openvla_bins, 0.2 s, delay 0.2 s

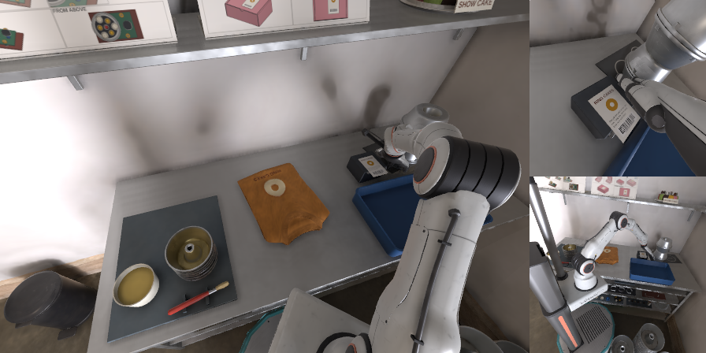R 481 -9 967, -19 68 71, 77 -35 53, 29, tips 79 147 107, 38 204 138, 6 191 166, -25 205 138, -57 173 122. Base. Head 26 50. Camera 1646, 0 -64 -77

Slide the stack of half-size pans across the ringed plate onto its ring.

134 125 130 128 126 125 54 128 128 128 128 128 128 128 128 128 128 128 128 128 128 128 128 128 128 128 128
